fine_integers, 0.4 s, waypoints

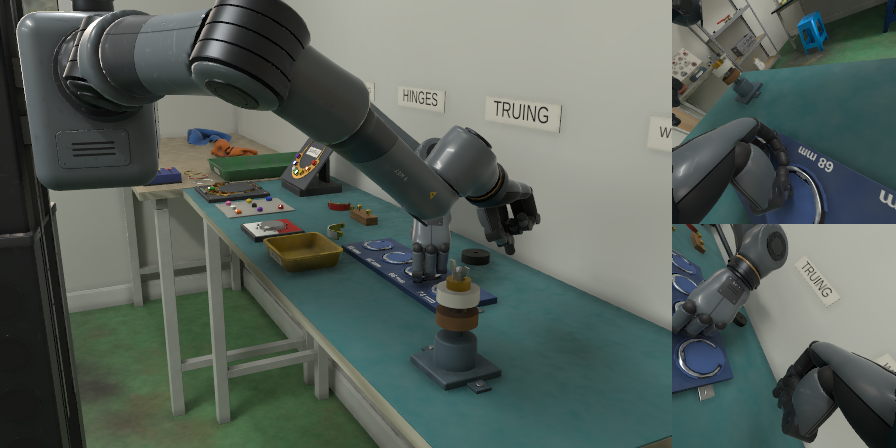R 647 -247 127, 37 -1 -93, 69 68 26, 0, tips 23 43 81, 23 47 124, 6 43 75, -13 41 67. L 572 -66 14, 3 12 -99, 31 94 12, 0, tips 18 -38 107, 24 -52 108, 6 -44 69, -13 -41 61. Camera 154 -1088 433, 24 93 -27, 97 -25 -1
64707,-24738,12697,11226,25495,1990,0,2312,4323,8079,2345,4681,12363,560,4339,7495,-1313,4053,6675,57244,-6604,1376,4936,30903,1852,0,1758,-3771,10701,2438,-5186,10829,560,-4386,6902,-1329,-4096,6090

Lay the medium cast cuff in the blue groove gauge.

64773,-24749,12645,11228,25502,1988,0,2319,4411,8081,2355,4702,12413,560,4338,7484,-1296,4055,6664,57350,-6557,1571,4947,30907,1868,0,1740,-3546,10692,2440,-5410,10836,560,-4389,6968,-1331,-4094,6099
